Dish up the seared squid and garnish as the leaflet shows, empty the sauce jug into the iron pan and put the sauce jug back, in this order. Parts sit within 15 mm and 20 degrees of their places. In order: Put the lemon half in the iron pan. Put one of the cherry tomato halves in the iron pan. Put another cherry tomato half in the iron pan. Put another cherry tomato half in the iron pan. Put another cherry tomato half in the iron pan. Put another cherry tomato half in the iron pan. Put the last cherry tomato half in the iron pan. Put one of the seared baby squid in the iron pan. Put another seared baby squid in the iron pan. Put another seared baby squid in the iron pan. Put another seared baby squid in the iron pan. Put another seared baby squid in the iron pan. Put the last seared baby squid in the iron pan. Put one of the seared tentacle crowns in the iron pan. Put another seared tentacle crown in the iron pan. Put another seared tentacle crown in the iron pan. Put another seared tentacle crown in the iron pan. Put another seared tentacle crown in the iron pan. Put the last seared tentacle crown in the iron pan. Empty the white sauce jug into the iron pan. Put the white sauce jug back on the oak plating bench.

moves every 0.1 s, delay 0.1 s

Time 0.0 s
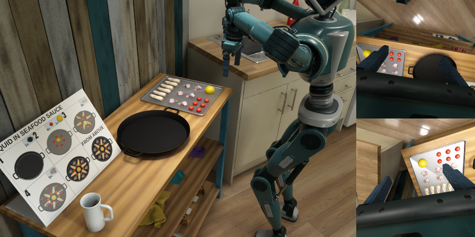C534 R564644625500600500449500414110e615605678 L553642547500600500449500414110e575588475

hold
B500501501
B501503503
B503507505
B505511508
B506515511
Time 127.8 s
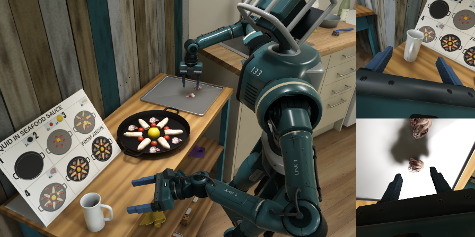C534 R516701621500600500599500488059e588625632 L462684418403526503503500600094e570651368

R500524499500498500500
R500528499
R499524500
R500518501500500500500
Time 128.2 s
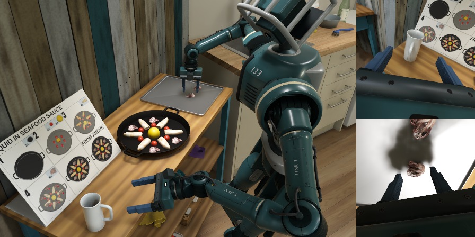C534 R516710621500600500599500489059e584626633 L462684418403526503503500600094e570651368

R500513500
R500507500
hold
hold
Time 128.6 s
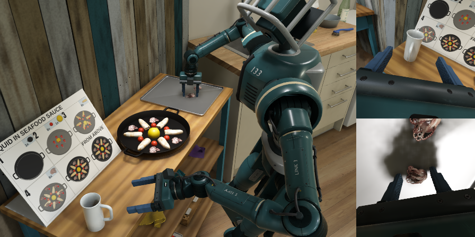C534 R516715621500600500599500489059e583626633 L462684418403526503503500600094e570651368

R500501500500500500479
hold
hold
hold
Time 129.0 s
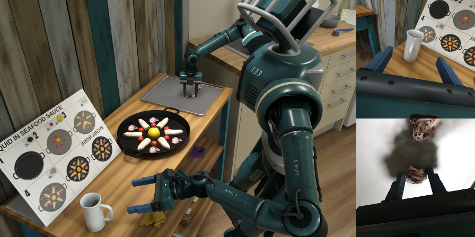C534 R516715621500600500599500489046e583626632 L462684418403526503503500600094e570651368

hold
hold
R500487500
R499473498
R492463488500502500500
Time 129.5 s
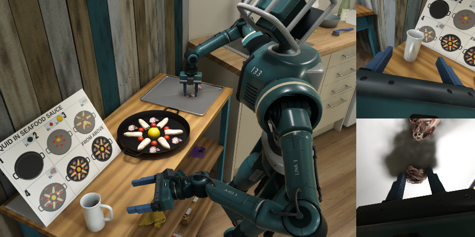C534 R516711621500600500599500489045e585626633 L462684418403526503503500600094e570651368

R484461477499505499500
R476471465500513499500
R469483455500521500500e460498498 Le500500500
R467493450500525500500
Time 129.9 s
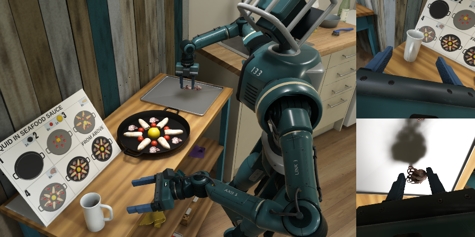C534 R508697609500600500597500475045e575625632 L462684418403526503503500600094e570651368

R466496450500527500500
R467500450500529500500
R465500450500529500500
R466501449500529500500
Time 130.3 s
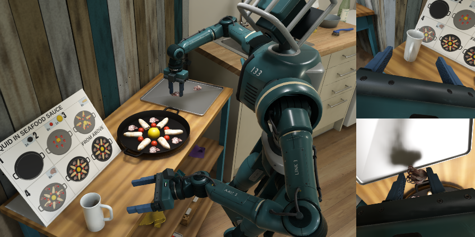C534 R493696587500600501579500439045e552625626 L462684418403526503503500600094e570651368

R466500450500528501500
R466500449500529501500e452499469
R466500449499529500500e453498464
R465499449500529500500
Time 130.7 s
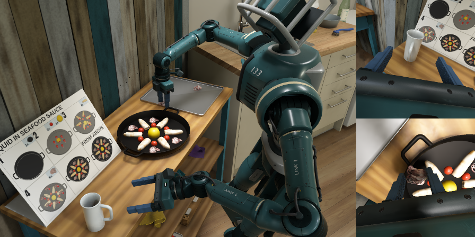C534 R479696565500600500547500411045e531625612 L462684418403526503503500600094e570651368

R465500450500529501500
R466500449500528501500
R466501449500528501500
R465504450500528501500
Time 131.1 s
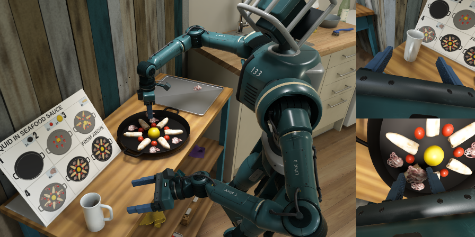C534 R464696543501600500506500400045e515627592 L462684418403526503503500600094e570651368

R466509452500525501500e476508443
R472521459500518501500e483513447
R478532469500510501500e489519452
R487536484
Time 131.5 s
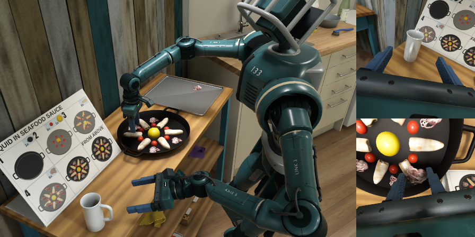C534 R452702523501600500474500403045e507633569 L462684418403526503503500600094e570651368

R495531495500501501500
R500522502
R500512502500500501511
R499505501
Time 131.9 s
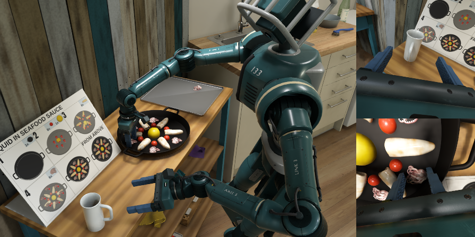C534 R450714520500600500472500404045e507639565 L462684418403526503503500600094e570651368

R500502501
hold
R499501498
hold
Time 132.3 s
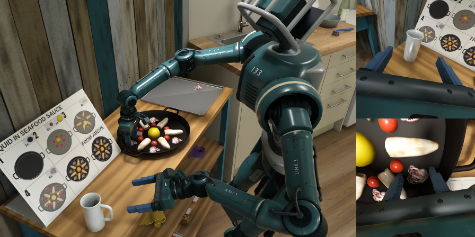C534 R450714521500600500472500404055e508639565 L462684418403526503503500600094e570651368

hold
R499488498
R500474500
R507463511500498500500
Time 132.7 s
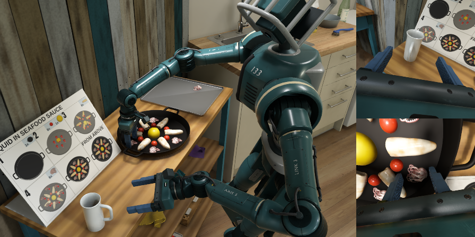C534 R450709521500600500472500404056e507636566 L462684418403526503503500600094e570651368

R515461523500494499500e506475538
R523470537499486499500e513478551
R529483546500476500500e519485555
R533493550500469500500e525491556
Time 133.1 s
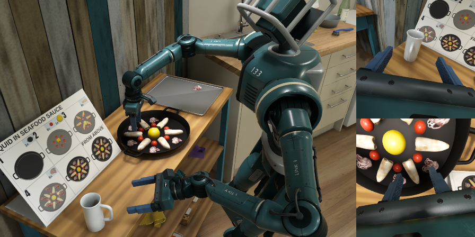C534 R458697535499600500493500400056e512627587 L462684418403526503503500600094e570651368

R534498551500466499500e530494552
R535501552500465498500e534499549
R533499552500464499500e537496545
R534501551500465499500e541497542
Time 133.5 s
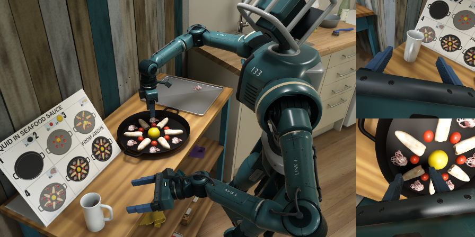C534 R473696557500600500543500410056e527625608 L462684418403526503503500600094e570651368

R533500550500465500500e542497537
R533500551500465500500
R533500551500465499503
R533500551500465499500
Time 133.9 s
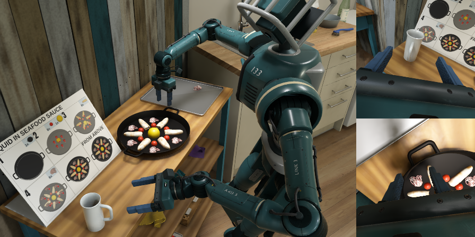C534 R487696579500600500582500443059e546625623 L462684418403526503503500600094e570651368

R533501550500465500500
R533501550500465500500
R532500550500465500500
R532500550500465500500
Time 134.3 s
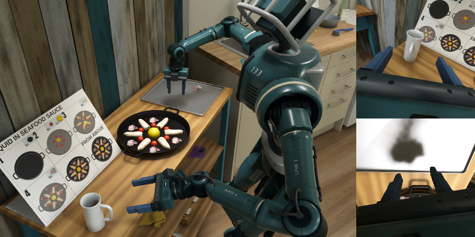C534 R501696602500600499600500492059e569625631 L462684418403526503503500600094e570651368

R532500550500465500500
R532500550501464500500
R532501550501465500500
R532503549500471500500e536502496
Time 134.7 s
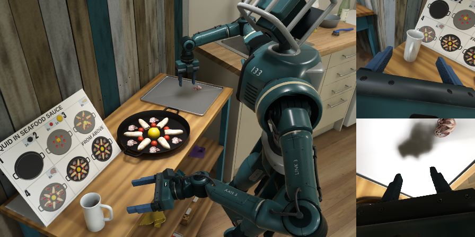C534 R514696623500600500590500543059e588625632 L462684418403526503503500600094e570651368

R530505546500477500500e530503495
R523510536500486500500e520503496
R516514526501494500500
R508510513
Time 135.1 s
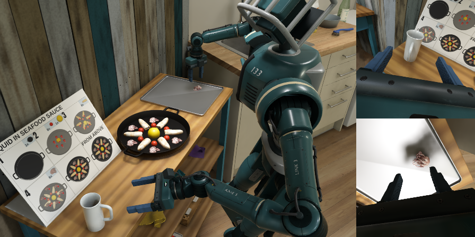C534 R525700640500600500579501562059e598626631 L462684418403526503503500600094e570651368

hold
hold
R500500500
R500502500
R501512500500499500500
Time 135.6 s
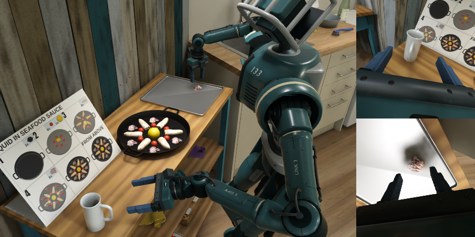C534 R525701641500600500578500562059e598626631 L462684418403526503503500600094e570651368

R501522501
R501526501
R500525500
R500520500
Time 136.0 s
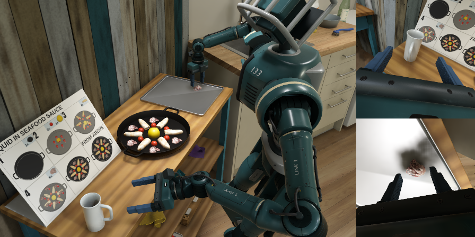C534 R526710641500600500578500563059e594626632 L462684418403526503503500600094e570651368

R500513500
R500506500
hold
hold
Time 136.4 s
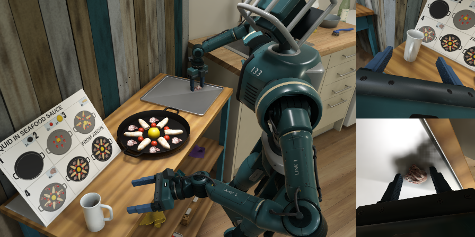C534 R526715641500600500578500563059e593626632 L462684418403526503503500600094e570651368

R500501500500500500480
hold
hold
hold
hold
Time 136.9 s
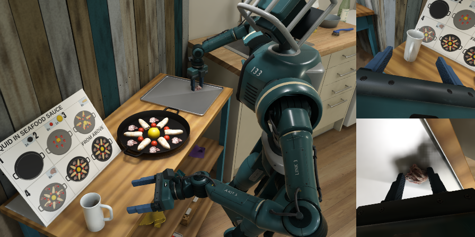C534 R526715641500600500578500563047e593626632 L462684418403526503503500600094e570651368

hold
R500487500
R499472497
R495462486500504500500
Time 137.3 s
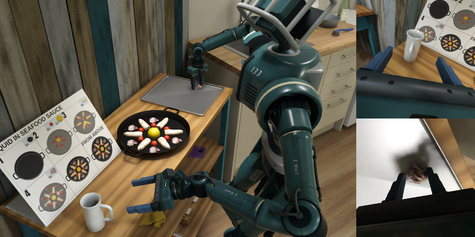C534 R526709641500600500578500563046e595625632 L462684418403526503503500600094e570651368

R490461473499510499500
R486471462499522499500
R483484455500532500500
R483493452500537500500
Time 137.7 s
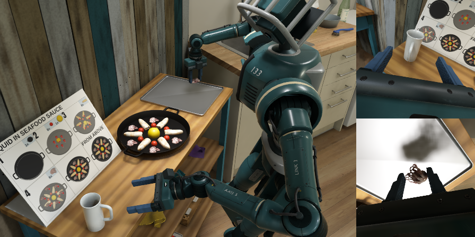C534 R520697625500600500593500537046e594625632 L462684418403526503503500600094e570651368

R483498451500538499500
R483500451500538499500
R483500451500538500500
R483500452499539500500
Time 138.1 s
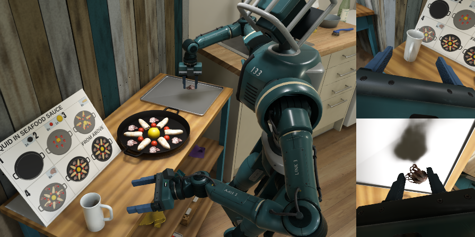C534 R513696604500600501598500481046e581625632 L462684418403526503503500600094e570651368

R483500452499539500500e460499497
R483500452500538500500e457497495
R482500452500538500500e455497492
R483500452500539500500
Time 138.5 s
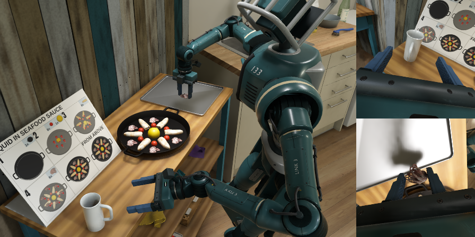C534 R506696583500600500573500432046e563625630 L462684418403526503503500600094e570651368

R483500452500539500500
R483503453500538500500
R483508453500537500500
R484519456500529501500
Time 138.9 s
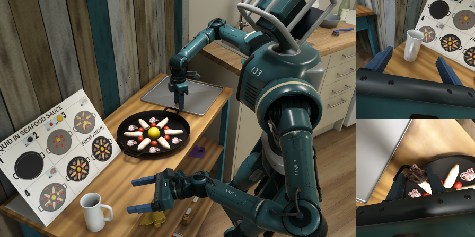C534 R499698562501600500524500403046e543626621 L462684418403526503503500600094e570651368

R487530463500519501500e466512476
R493535478499510500500e478513482
R497532493
R500523500
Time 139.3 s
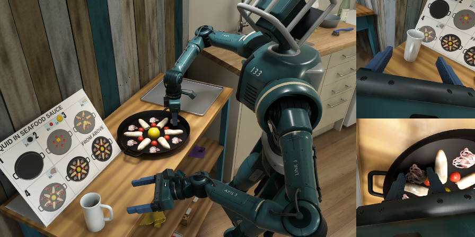C534 R495711552501600500507500400046e532632613 L462684418403526503503500600094e570651368

R500513501500500501511
hold
hold
R500500500
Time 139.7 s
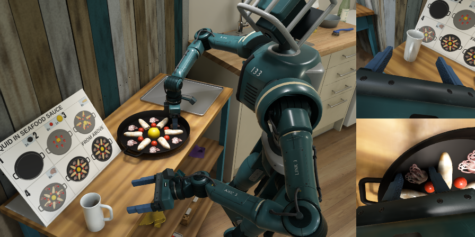C534 R495714552500600500507500400057e532634613 L462684418403526503503500600094e570651368

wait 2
R500488500 L495504500500500500503
R500473501 L490508500500500500504
R500460503500502500500 L487509499
R500453506500505500500 L487509499
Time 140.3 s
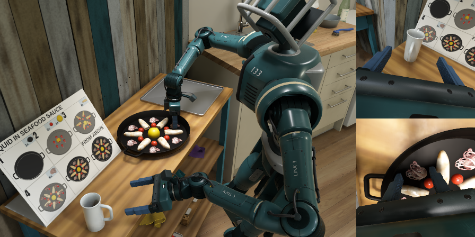C534 R495707552500600500506500400057e534629615 L459686418403526503503500600098e568655370

R499450513500510499500e512478511 L486509499
R498451523500515499500e518478513 L486510500500500500504
R498461535500517500500e526485517 L486510500
R497472546500517500500e532492519 L486510500
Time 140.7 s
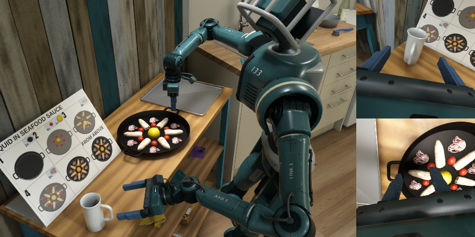C534 R494686560500600500489500401057e542621621 L453690418403526503503500600102e565661373

R497484553500517499500e532498517 L487510499
R497494553500516499500e530500514 L487510499
R497499547501511500500 L488509500
R497500538501506500500 L489507500
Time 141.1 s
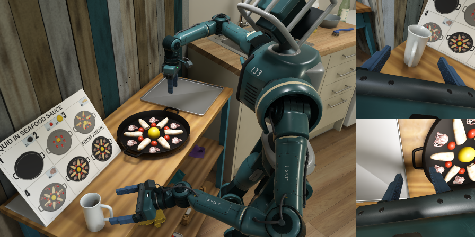C534 R493680582500600499465499406057e555621627 L447695417403526503503500600102e562665376

R498501522 L494504499
hold
L500501500
hold
